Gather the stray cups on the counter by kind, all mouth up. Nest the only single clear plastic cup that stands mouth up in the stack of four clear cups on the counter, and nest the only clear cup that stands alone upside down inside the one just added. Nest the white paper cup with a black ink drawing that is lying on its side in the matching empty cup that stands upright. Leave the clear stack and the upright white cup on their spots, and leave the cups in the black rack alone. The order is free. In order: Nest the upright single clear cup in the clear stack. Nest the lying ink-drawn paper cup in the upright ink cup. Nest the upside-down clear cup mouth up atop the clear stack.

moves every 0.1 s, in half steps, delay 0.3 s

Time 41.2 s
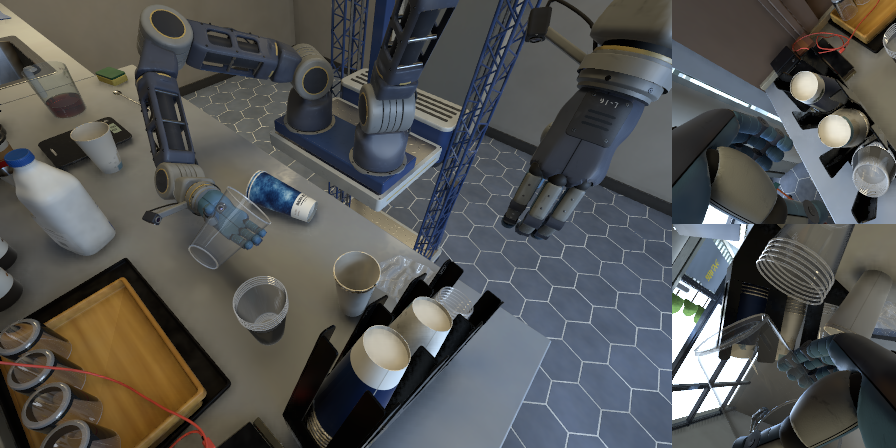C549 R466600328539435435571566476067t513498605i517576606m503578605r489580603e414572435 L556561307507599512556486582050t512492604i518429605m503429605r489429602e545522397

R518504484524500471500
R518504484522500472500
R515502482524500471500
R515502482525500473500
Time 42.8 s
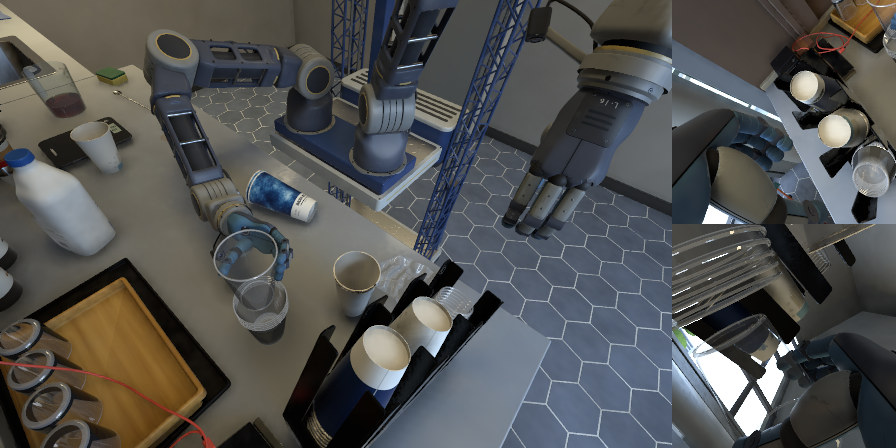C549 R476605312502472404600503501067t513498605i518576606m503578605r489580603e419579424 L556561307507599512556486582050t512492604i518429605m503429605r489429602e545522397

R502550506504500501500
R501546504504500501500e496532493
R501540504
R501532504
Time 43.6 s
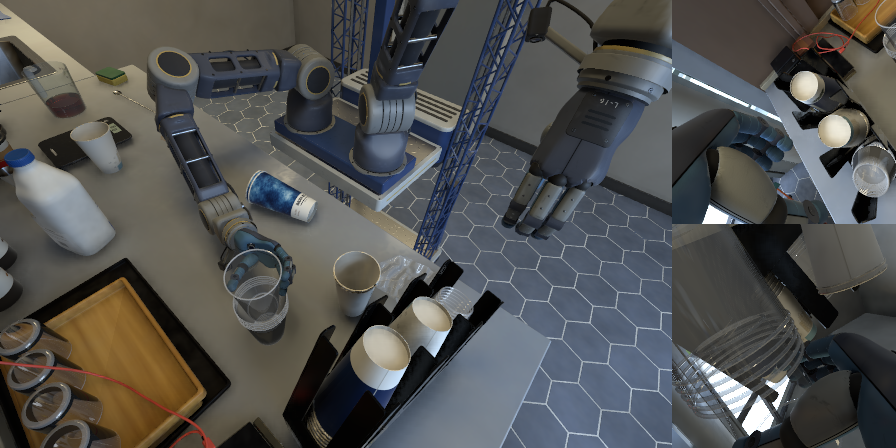C549 R476619313502476403600503501067t513498605i518576606m503578605r489580603e417588422 L556561307507599512556486582050t512492604i518429605m503429605r489429602e545522397

Rt500505501i500498500m500498500r500499500
Rt501500500i500499500m500499500r500500501
Rt500498500i500502500m500502500r500502500
Rt500496500i500505501m500505500r500504500
Rt499492498i500511498m500514499r500510499
Rt500488495i500514496m500515497r500513497
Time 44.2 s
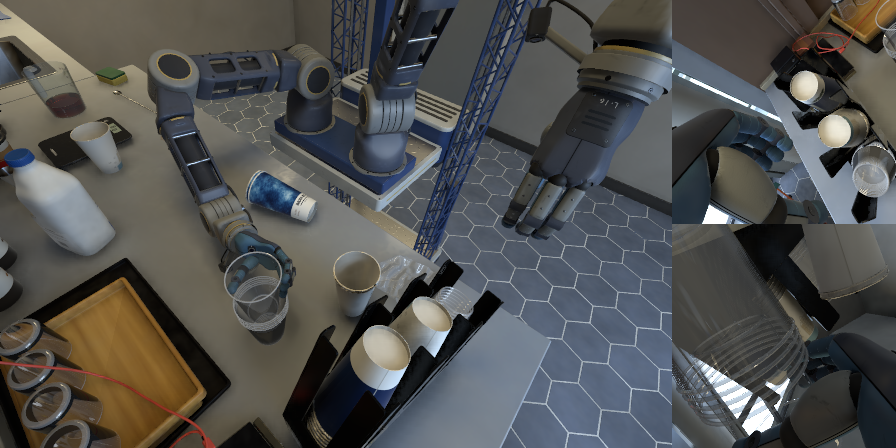C549 R476620313502476403600503501068t513497605i518577606m503578605r489580603e417588422 L556561307507599512556486582050t512492604i518429605m503429605r489429602e545522397

Rt500491496
Rt500495498i499507497
Rt501499499r500502499
Rr500501499
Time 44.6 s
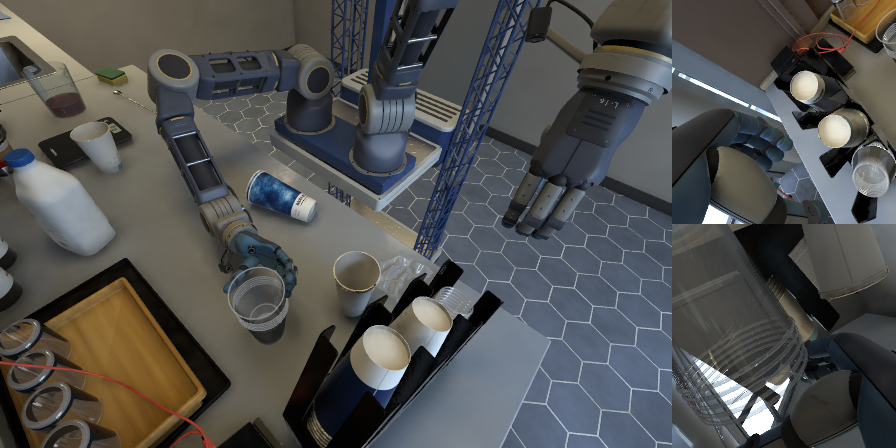C549 R476620313502476403600503501081t513489603i518587605m503590605r489589602e417588422 L556561307507599512556486582050t512492604i518429605m503429605r489429602e545522397

hold
hold
hold
Rt499500500
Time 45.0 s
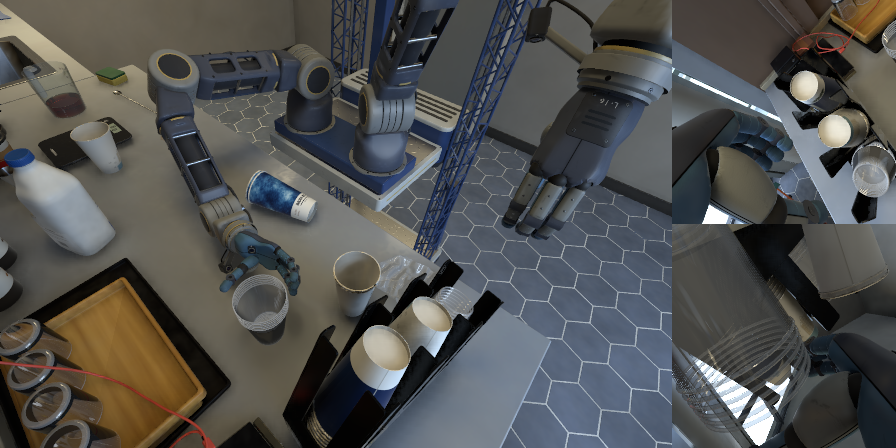C549 R476620313502476403600503501081t514485601i518594602m503595603r489594600e417588422 L556561307507599512556486582050t512492604i518429605m503429605r489429602e545522397

hold
hold
R501478521
R501456540
R501442561
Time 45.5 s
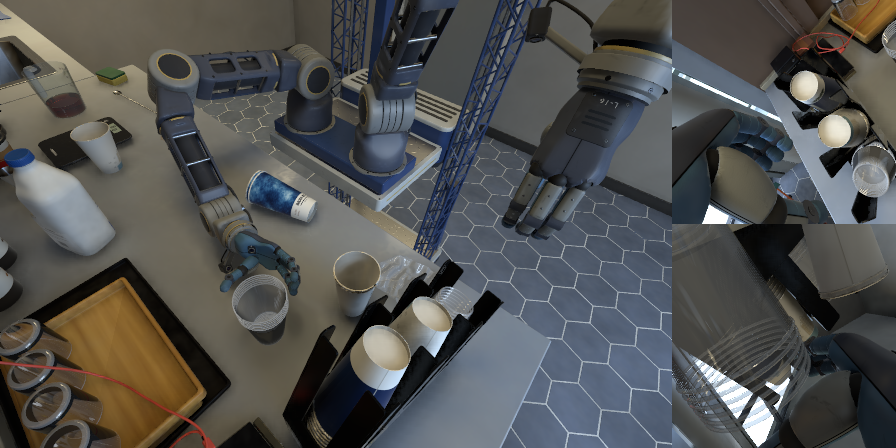C549 R476620313502476403600503501081t513485600i518594602m503595603r489595599e417588422 L556561307507599512556486582050t512492604i518429605m503429605r489429602e545522397

R504438575
R503438585
R503442592
R505446591
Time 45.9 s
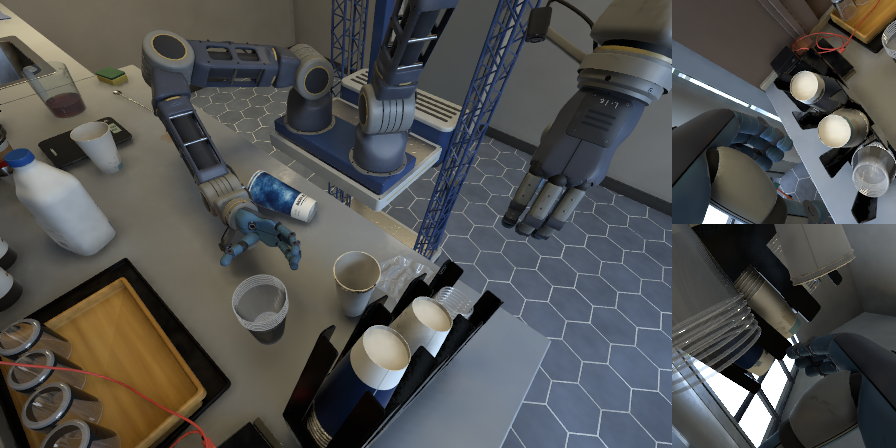C549 R477611322502476403600503501081t513485600i517594602m503595603r489595599e415581428 L556561307507599512556486582050t512492604i518429605m503429605r489429602e545522397

R506450587
R505460572
R504470556
R502482531
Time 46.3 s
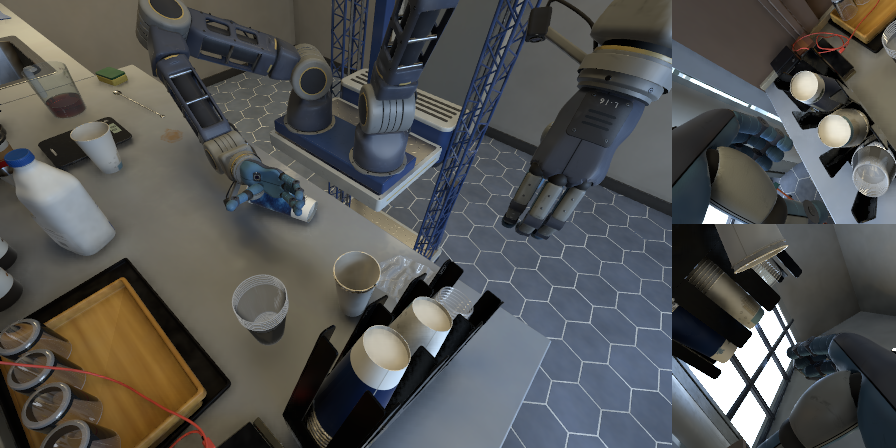C549 R478599341502476403600503501081t513485600i517594602m503595603r489595599e412567444 L556561307507599512556486582050t512492604i518429605m503429605r489429602e545522397

hold
hold
hold
hold
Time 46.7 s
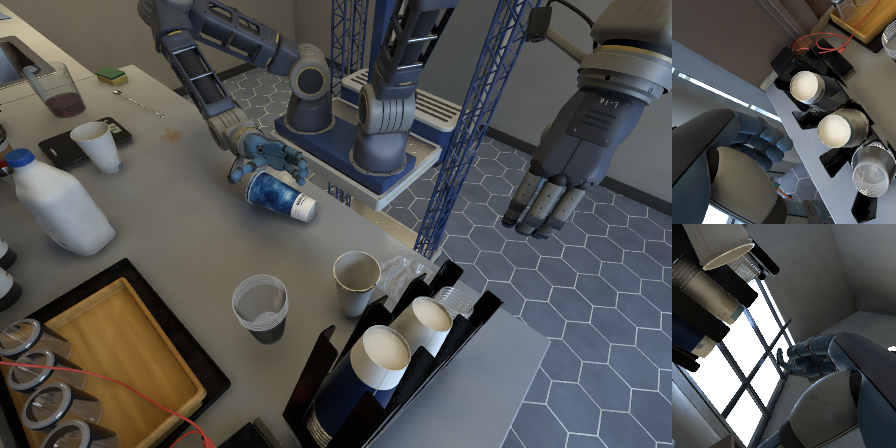C549 R478594351502476403600503501081t513485600i517594602m503595603r489595599e412559454 L556561307507599512556486582050t512492604i518429605m503429605r489429602e545522397

hold
hold
hold
hold
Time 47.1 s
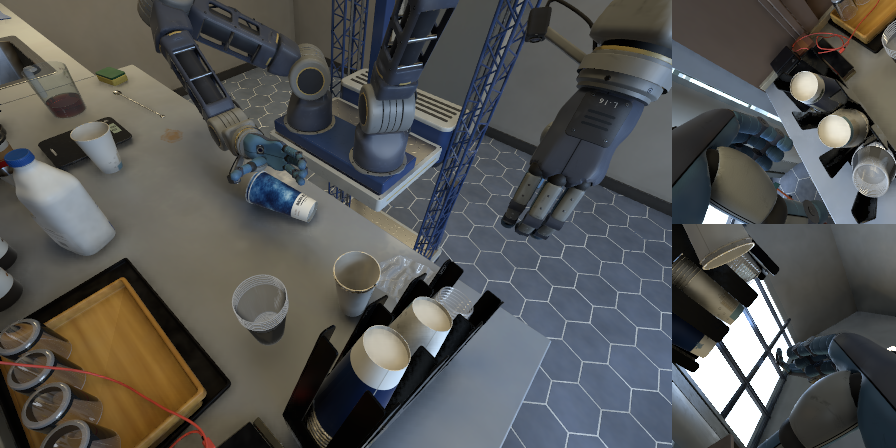C549 R478594351502476403600503501081t513485600i517594602m503595603r489595599e412559454 L556561307507599512556486582050t512492604i518429605m503429605r489429602e545522397

hold
hold
hold
hold
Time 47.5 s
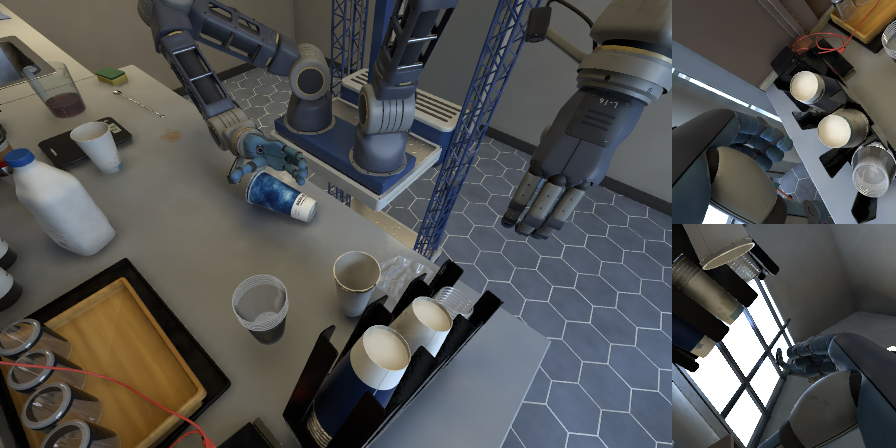C549 R478594351502476403600503501081t513485600i517594602m503595603r489595599e412560454 L556561307507599512556486582050t512492604i518429605m503429605r489429602e545522397

done
